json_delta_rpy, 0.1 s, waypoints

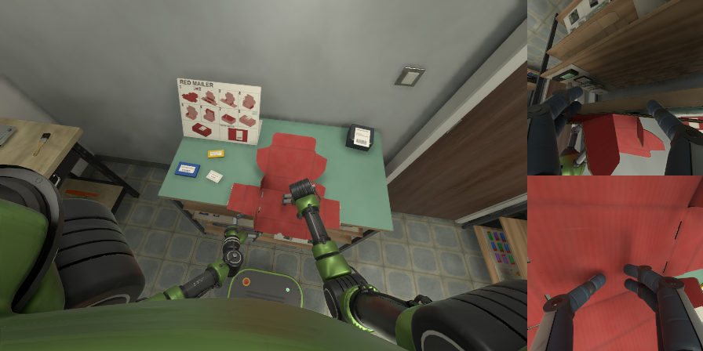R 481 -44 28, 18 40 -90, -9 92 39, 24, tips 0 -22 145, 12 20 147, -12 20 147. L 364 117 -7, 68 -37 -63, 55 83 10, 90, tips 0 54 146, 12 -53 147, -12 -55 146. Base. Camera 93 13 935, 49 8 -87, 17 -99 0

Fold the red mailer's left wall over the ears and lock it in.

{"right": {"position": {"x": -4.1, "y": -1.9, "z": -12.4}, "rotation": {"roll": 0.0, "pitch": 0.4, "yaw": -0.3}, "grip": 0.42, "thumb": {"thumb_x": 0.0, "thumb_y": -27.9, "thumb_z": 3.0}, "index": {"index_x": 0.0, "index_y": 0.3, "index_z": 0.1}, "middle": {"middle_x": 0.0, "middle_y": 0.3, "middle_z": 0.1}}, "left": {"position": {"x": 9.9, "y": 1.7, "z": 40.0}, "rotation": {"roll": 1.6, "pitch": -0.7, "yaw": -1.5}, "grip": 0.71, "thumb": {"thumb_x": 0.0, "thumb_y": 0.7, "thumb_z": -0.1}, "index": {"index_x": 0.0, "index_y": -0.4, "index_z": 0.0}, "middle": {"middle_x": 0.0, "middle_y": 3.5, "middle_z": 0.0}}, "base": {"forward": 0.1, "left": 0.1, "turn_left": 0.0}}
